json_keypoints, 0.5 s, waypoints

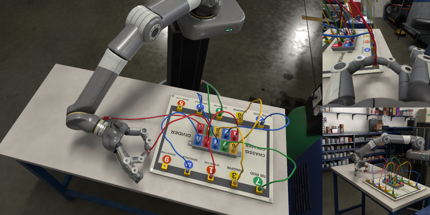R 625 -375 105, 55 78 -29, 82 -58 0, 4, tips 0 -17 158, 30 95 176, 0 10 161, -30 95 176. Base. Camera 986 -405 919, -55 12 -83, 22 98 0
{"arm": {"points": [559.1, -468.9, 139.6, 615.6, -368.1, 104.9, 635.1, -381.9, 104.9], "thumb": [0.0, -16.9, 158.2], "index": [30.3, 95.4, 175.6], "middle": [0.0, 10.3, 160.7], "ring": [-30.3, 95.4, 176.2]}, "base": [0.0, 0.0, 0.000]}

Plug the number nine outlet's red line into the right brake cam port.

{"arm": {"points": [598.4, -411.5, 115.1, 656.6, -312.5, 78.8, 672.9, -324.1, 78.9], "thumb": [0.0, -1.0, 148.1], "index": [30.3, 95.3, 175.6], "middle": [0.0, -15.7, 141.7], "ring": [-30.3, 95.3, 176.2]}, "base": [0.2, 0.0, 0.001]}
